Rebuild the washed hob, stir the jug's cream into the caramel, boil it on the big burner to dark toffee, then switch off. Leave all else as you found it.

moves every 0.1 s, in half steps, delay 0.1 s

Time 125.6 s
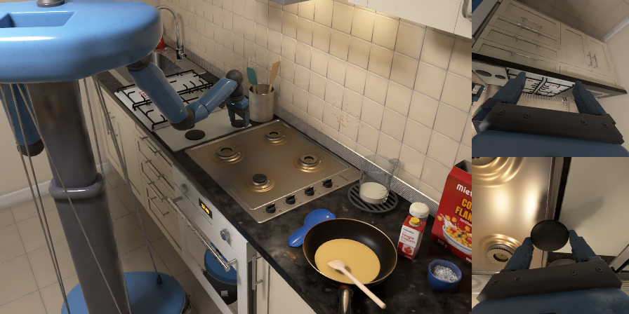C533 R504749713509599511424499565071e444706649 L303714709541579546430494571094e303716623

R597498469498520499500
R597498469500520500500
R595498470501518498500
R592498470501518498500
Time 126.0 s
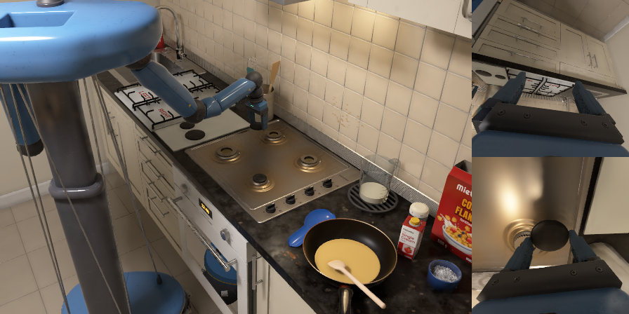C533 R525749707510599509435500576071e456699651 L303714709541579547430495571094e303716623

R583500474500516500500
R553510484500510500500
R524518492499506497500
R507512497
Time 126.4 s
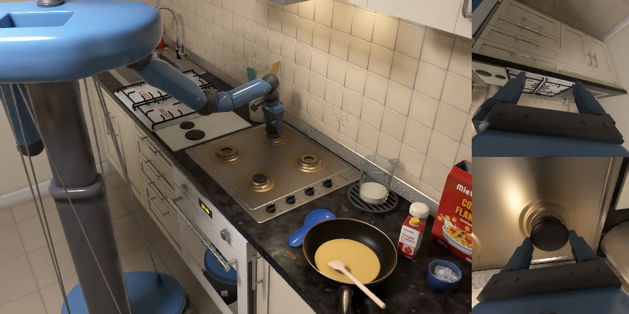C533 R540750702510599508443499582071e468691652 L304714709541579547430494571094e303716623

hold
R497498501
hold
R500502500
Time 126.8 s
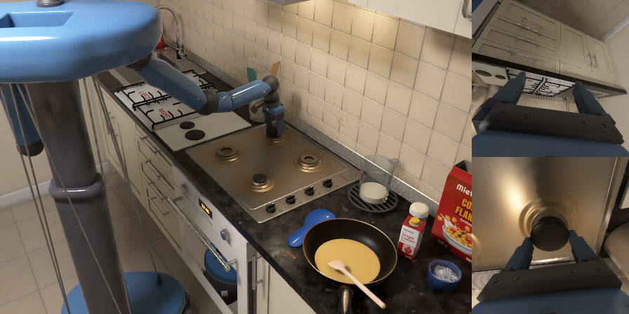C533 R540751702512599508444500583071e468691652 L303714709541579546430495571094e303716623

R499508502
R497514501
R497514501
R498512499
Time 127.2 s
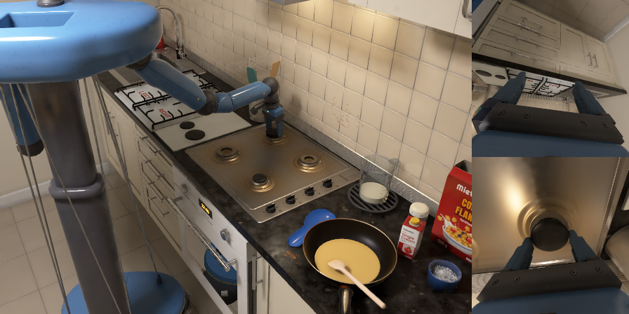C533 R540754702512599508444500583071e468691652 L303714709541579546430494571094e303716623

R500512500
R500510500
R500504500
hold
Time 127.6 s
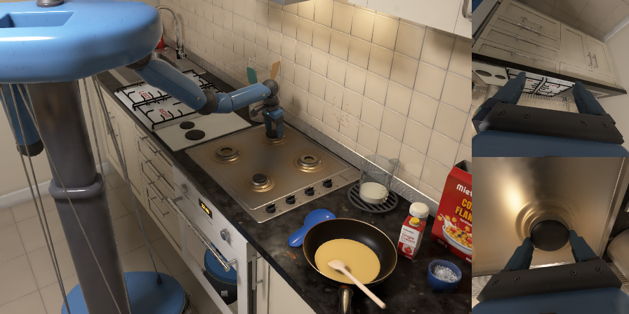C533 R540756702512599508444500583071e468691652 L303714709541579547430494571094e303716623

hold
R500500500500500500500
hold
hold
R500500500
R500500500500500500512
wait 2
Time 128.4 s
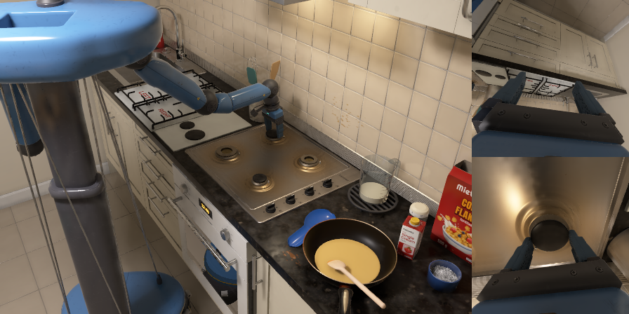C533 R540756702512599508444500583071e468691652 L303714709541579547430495571094e303716623

hold
hold
hold
R500498500
R497484498
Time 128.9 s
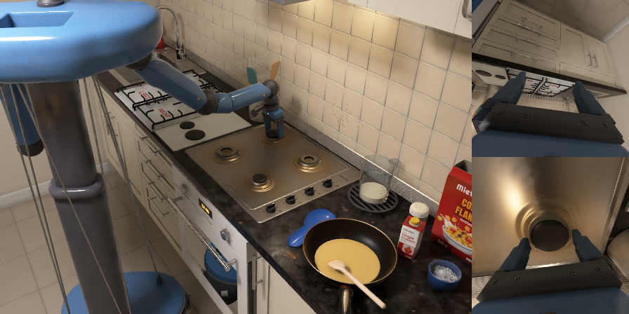C533 R540756702512599508444500583083e468691652 L303714709541579546430494571094e303716623

R490464496500498500506
R462462504500492500500
R429472515500486500500
R411486522500482500500
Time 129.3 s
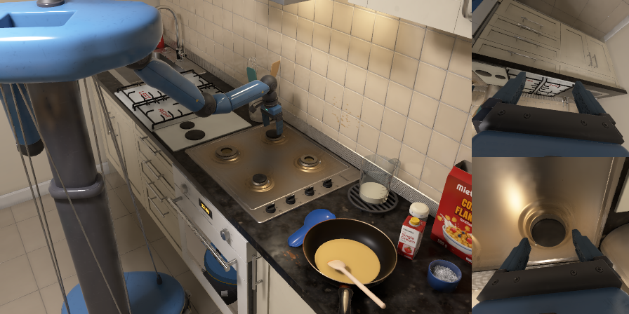C533 R537750702512599509441500581083e465694651 L304714709541579547430494571094e303716623

R403496526500480500500
R401502530500478500500
R401502530500478500500
R402504528502478501500
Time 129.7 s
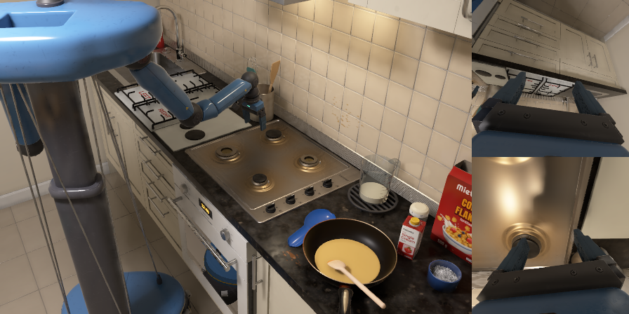C533 R516748708511599510430500571089e451703649 L303714709541579546430495571094e303716623

R403504526502478501500
R402502528500478500500
R402502528500478500500
R400502527502478501500
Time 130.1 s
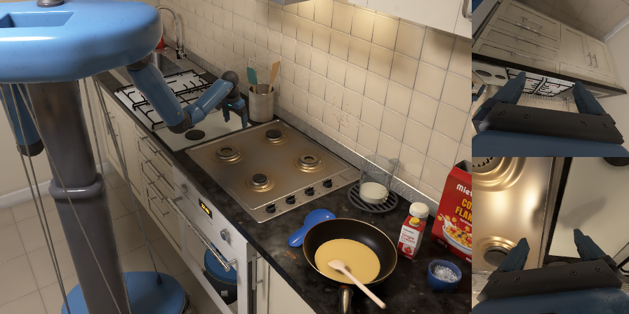C533 R494749714509599513419500558089e440708646 L303714709541579546430494571094e303716623

R402502528502478501500
R402502528500480500500
R403502526500480500500
R403502526502478501500
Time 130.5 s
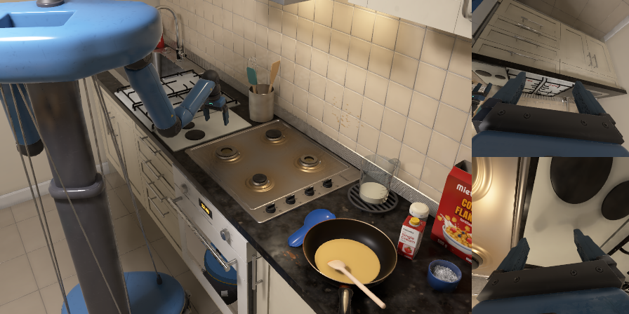C533 R472749720507599514410500544089e431711644 L303714709541579546430494571094e303716623

R400502527502478501500
R405500528500480500500
R413502526500480500500
R432502519502484501500
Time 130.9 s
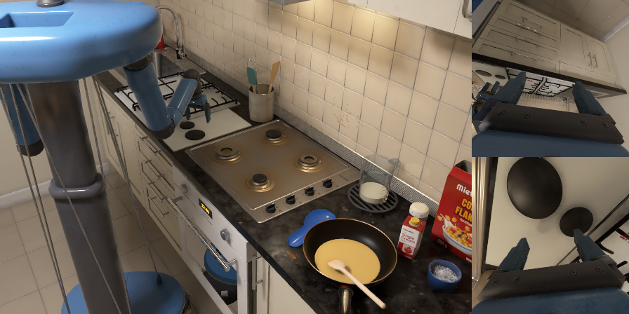C533 R453750726506599516405500531089e424712643 L303714709541579546430494571094e303716623

R453500511502490501500
R477500507
R493500503499498502500
hold
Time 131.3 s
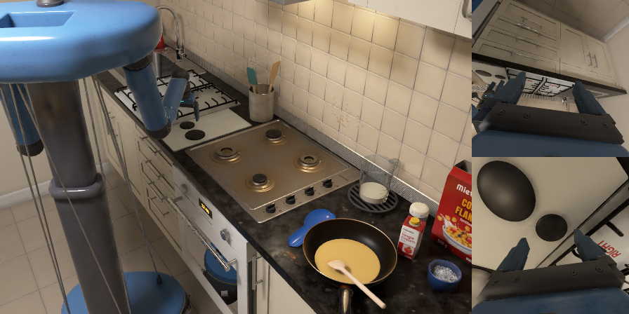C533 R439750729504598517402501521089e421712644 L303714709541579546430495571094e303716623

hold
R499514502
R498526503503500499500
R498530503
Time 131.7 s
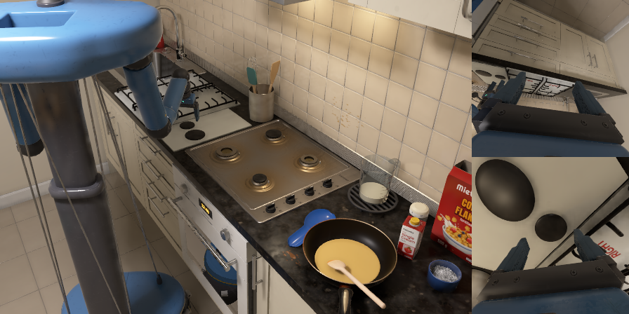C533 R439751730503599516402500521089e421712644 L303714709541579546430494571094e303716623

R499526502
R501522503500498500500
R501518503
R501510503
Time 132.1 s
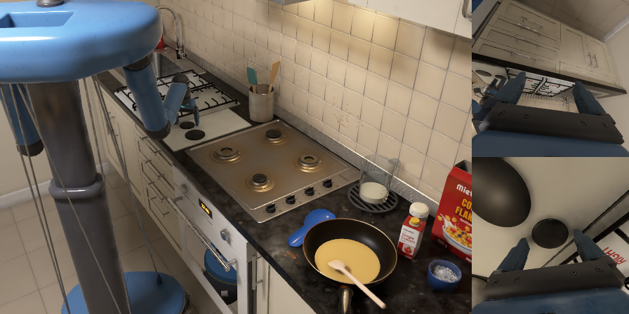C533 R439757730504598517402500520089e421713643 L303714709541579547430494571094e303716623

hold
hold
R500498500500500500476
hold
R500500500
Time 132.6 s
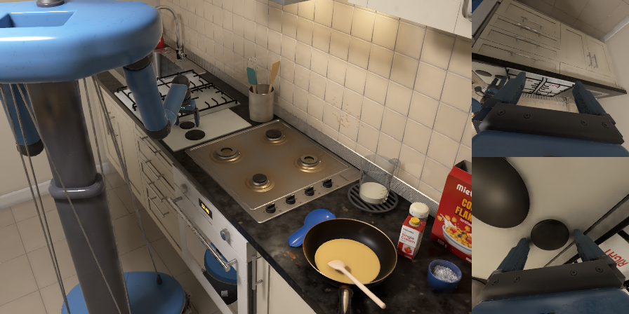C533 R439759731504598517402500520089e421713643 L303714709541579547430495571094e303716623

hold
hold
hold
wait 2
R501476498500502500490
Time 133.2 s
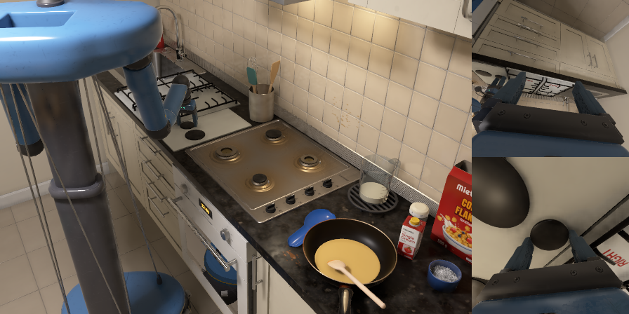C533 R439759731504598517402500520071e421713643 L303714709541579546430495571094e303716623

R506454494
R531452481500506500500
R557460465500514500500
R576476454500520500500
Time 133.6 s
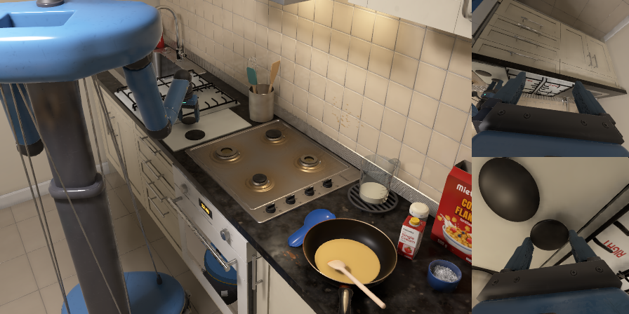C533 R444750728504598517403500524071e422713643 L303714709541579546430495571094e303716623

R584492449500522500500
R588500447500522500500
R588500447498522499500
R588500447498522499500
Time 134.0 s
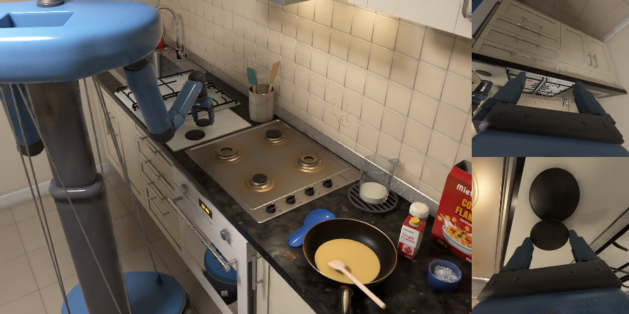C533 R460748718506598517407499537071e425714638 L303714709541579547430495571094e303716623

R588500447498522499500
R588498447500522500500
R588498447501522498500
R588500447499522497500
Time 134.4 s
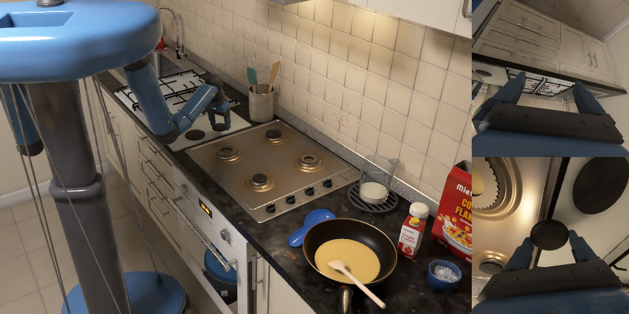C533 R482748705509598515416499554071e430714636 L303714709541579546430495571094e303716623

R588500447498522499500
R588498447500522500500
R586498445500522500500
R588498447498522499500
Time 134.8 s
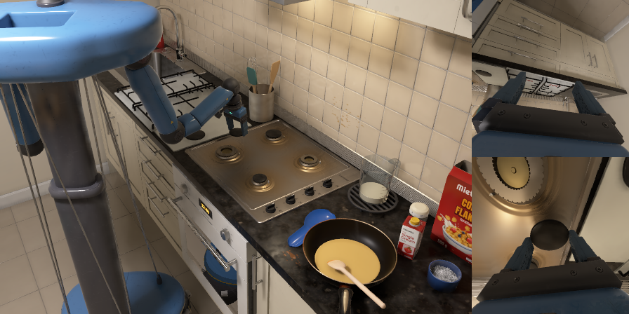C533 R502748693511598513426499568071e436713635 L303714709541579546430495571094e303716623

R588500447498522499500
R586498445501522498500
R586498445501520498500
R586498445498520499500
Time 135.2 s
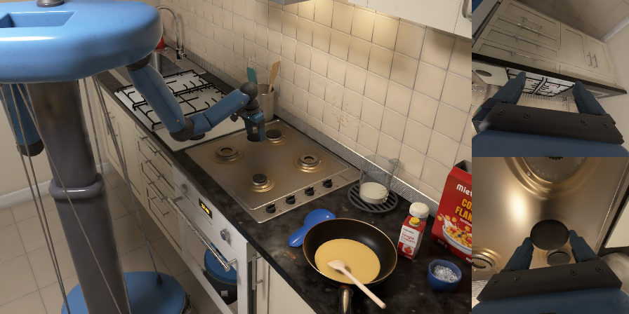C533 R521749681514598511439499579071e445710635 L303714709541579546430495571094e303716623

R588498447498522499500
R588498447500522500500
R586498445500522500500
R586498445499522497500
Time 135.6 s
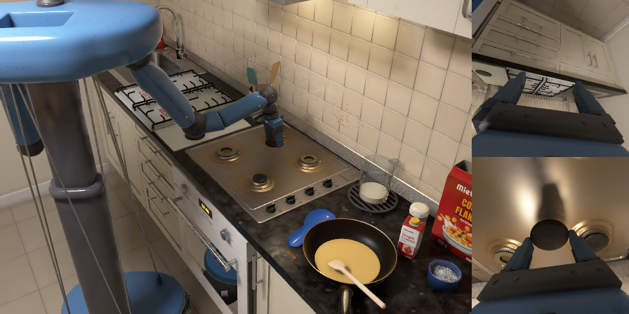C533 R541748669515599509452499588071e457705634 L303714709541579546430495571094e303716623

R586498445499522497500
R586498445500522500500
R585498447500522500500
R581498450498520499500
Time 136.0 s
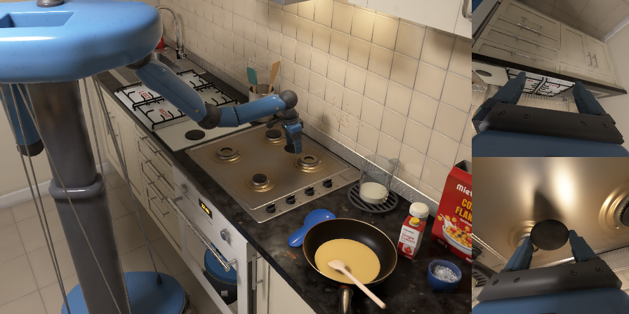C533 R560749657516599506468499595071e471696632 L303714709541579547430495571094e303716623

R573500456498518499500
R549508471501512498500
R522516488501506498500
R505514496
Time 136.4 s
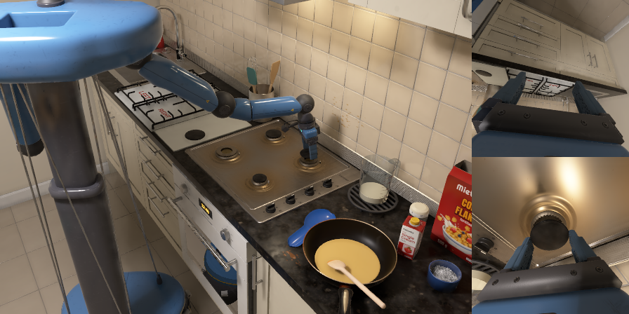C533 R573750649517598504478500598071e485683631 L304714709541579547430494571094e303716623

hold
hold
hold
R501508503
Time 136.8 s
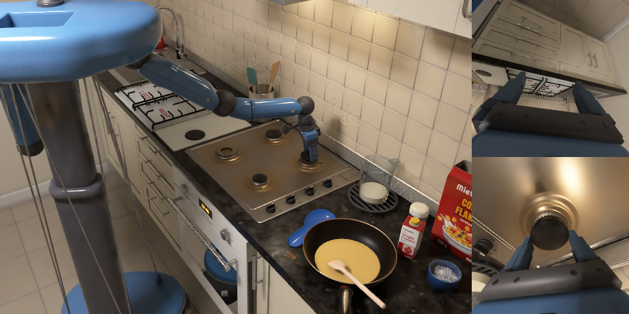C533 R573751649517598504479500598071e486682630 L303714709541579546430495571094e303716623

R501516503
R499514502
R500512500
R500510500
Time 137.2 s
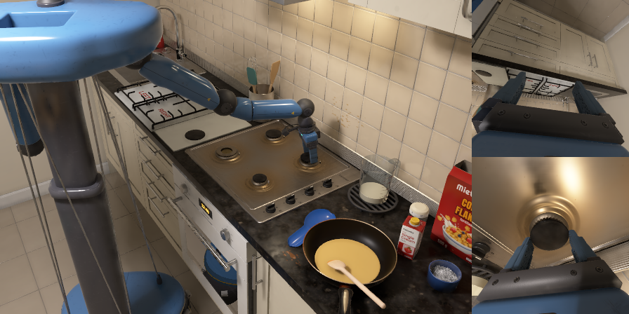C533 R574754649517598504479500598071e487681631 L303714709541579547430494571094e303716623

R500508500
R500504500
hold
hold
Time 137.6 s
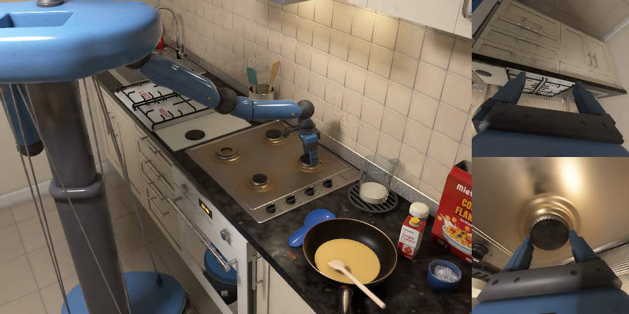C533 R574756649517598504479500598071e487679631 L303714709541579547430495571094e303716623

R498504499500500500512
hold
hold
hold
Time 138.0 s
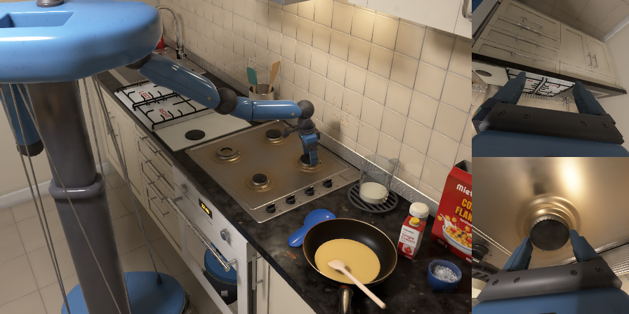C533 R574756649517598504479500598075e487680631 L303714709541579547430495571094e303716623

R500496500
R494476501
R483456504500498500511
R452460520500490500500
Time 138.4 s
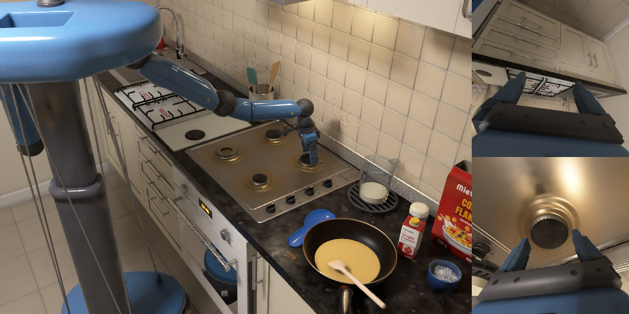C533 R573753649517598504479500598090e486682631 L304714709541579546430494571094e303716623

R423474537499484502500
R406490547499480502500
R403498550499476502500
R402504552499476502500
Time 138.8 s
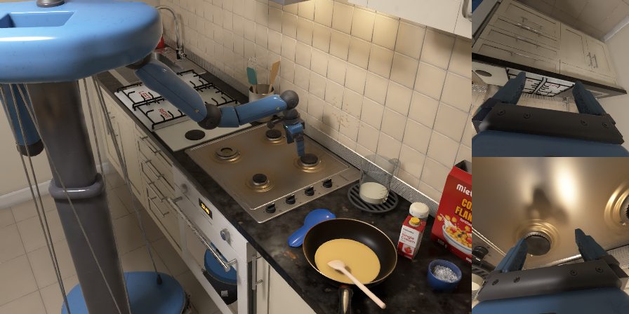C533 R556748657517598505467500594094e472695632 L303714709541579547430494571094e303716623

R403504553499476502500
R402504552499476502500
R402502552499476502500
R402502552501476503500
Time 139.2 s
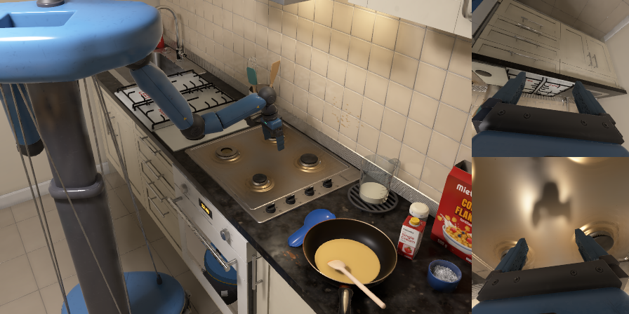C533 R535748668515599507451501587094e456706633 L303714709541579547430494571094e303716623

R402502552501476503500
R403502550499478502500
R403502550499478502500
R404502551501476503500
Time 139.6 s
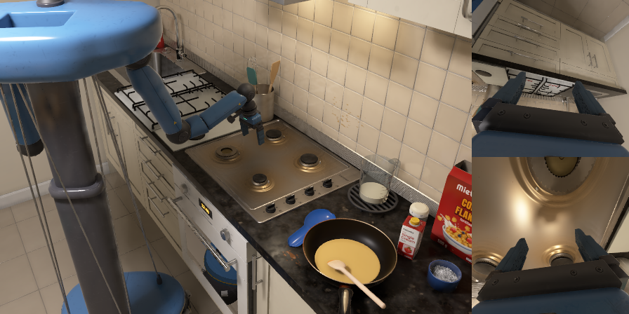C533 R516749678513599509438501578094e442711632 L303714709541579546430494571094e303716623

R404502551502476501500
R404502551500476500500
R403502550499476502500
R403502550499478502500
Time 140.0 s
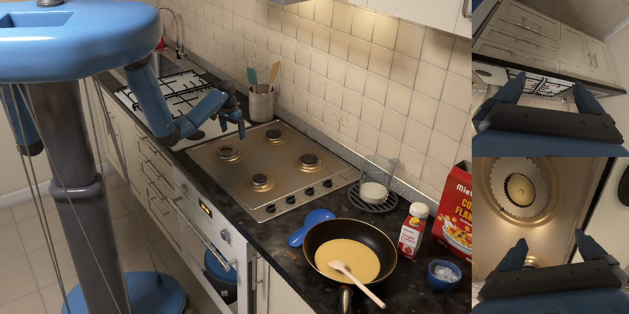C533 R494749689511599511425501566094e431714631 L303714709541579547430494571094e303716623

R404502551501478503500
R404502551501476503500
R404502551501476503500
R406502547499478502500
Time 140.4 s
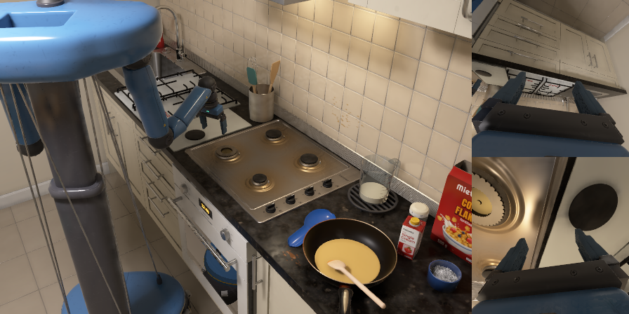C533 R470750702508599512413501549094e425715630 L303714709541579546430494571094e303716623

R413500545499480502500
R435500535501484503500
R459500524502490501500
R479500511
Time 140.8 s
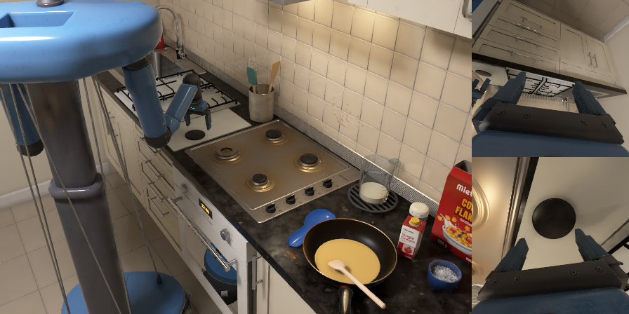C533 R454750710506599512407501538094e422715632 L303714709541579546430495571094e303716623

R493500503
hold
hold
R502514501499498502500
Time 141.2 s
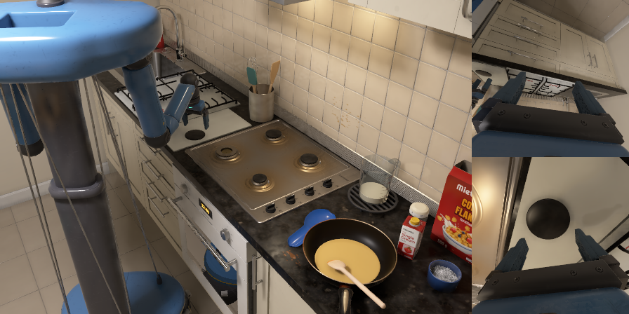C533 R452750711505599513407500536094e421715632 L303714709541579547430494571094e303716623

R503528502
R503530502
R501528503
R501524503
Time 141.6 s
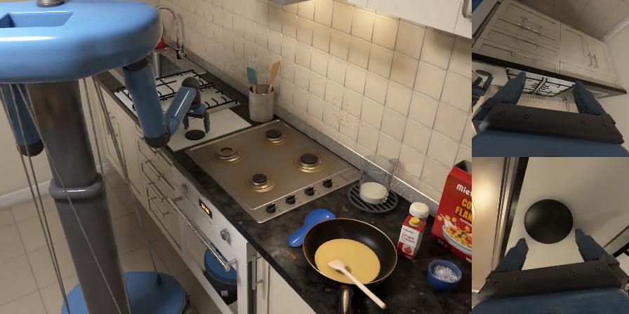C533 R452755712505599512406500535094e421715632 L303714709541579546430495571094e303716623

R501518503
R500510500
R500502500
hold
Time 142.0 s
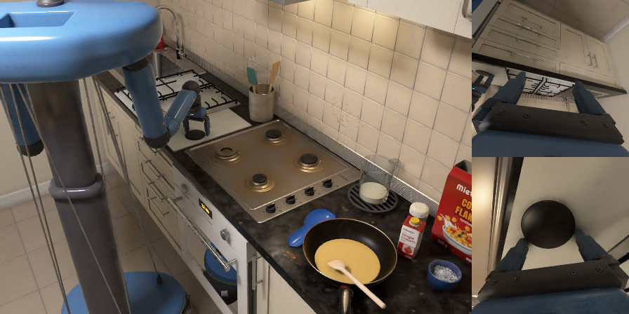C533 R452759712505599512407500535094e421715631 L303714709541579547430495571094e303716623

R500498500500500500486
hold
hold
R500500500
hold
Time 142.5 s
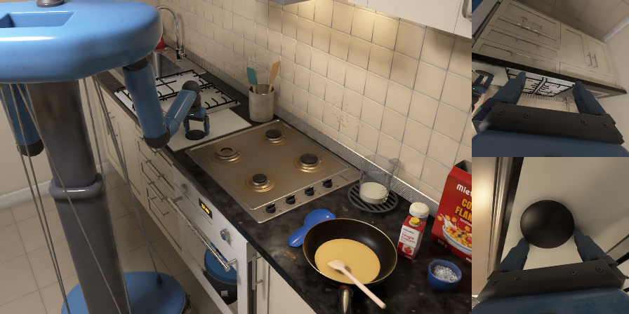C533 R452759712505599512407500535090e421715631 L303714709541579546430495571094e303716623

hold
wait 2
R500478500
R505458496500502500500
R520452479500510500500
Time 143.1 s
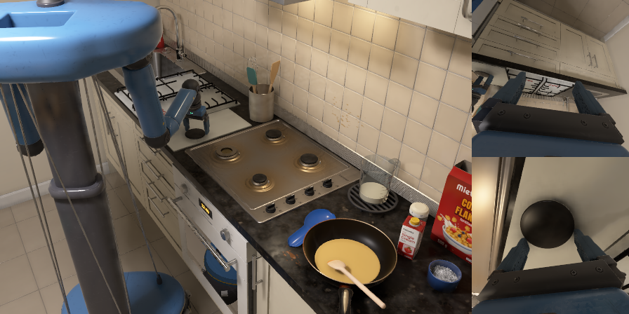C533 R452756712505599513407500536089e421715632 L303714709541579546430495571094e303716623

R538458458500520500500
R552474443500528500500
R561490437500534500500
R563498433500534500500
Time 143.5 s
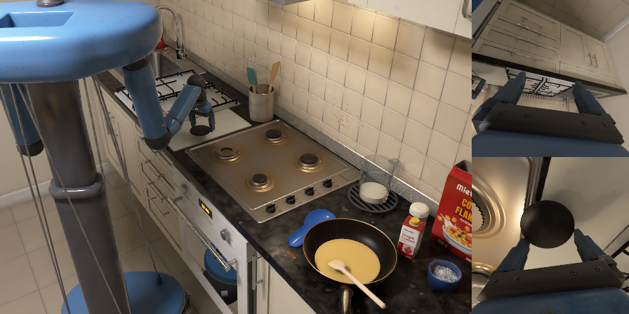C533 R461748703506599512414499551089e422716629 L303714709541579546430495571094e303716623

R562500435498534499500
R562500435498534499500
R560500434500534500500
R560500434500534500500
